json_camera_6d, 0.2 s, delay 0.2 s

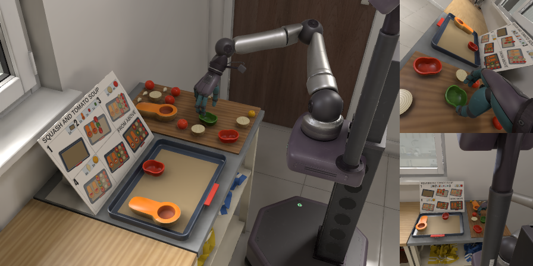R 32 -98 1705, -1 77 63, -63 49 -61, 59, tips 15 10 125, 23 84 125, 6 84 125, -10 40 66, -21 39 60. Base. Camera 1080, 1 -78 -63
{"arm": {"position": [0.032, -0.098, 1.705], "rotation": [0.777, 0.406, -0.482, -0.630, 0.486, -0.606], "gripper": 0.059, "thumb": [0.015, 0.010, 0.125], "index": [0.023, 0.084, 0.125], "middle": [0.006, 0.084, 0.125], "ring": [-0.010, 0.040, 0.066], "little": [-0.021, 0.039, 0.060]}, "base": [0.000, 0.000, 0.000]}

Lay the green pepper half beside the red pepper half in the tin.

{"arm": {"position": [0.031, -0.076, 1.718], "rotation": [0.754, 0.422, -0.503, -0.656, 0.471, -0.589], "gripper": 0.065, "thumb": [0.015, 0.007, 0.125], "index": [0.023, 0.086, 0.125], "middle": [0.006, 0.087, 0.125], "ring": [-0.010, 0.040, 0.066], "little": [-0.021, 0.039, 0.060]}, "base": [0.000, 0.000, 0.000]}
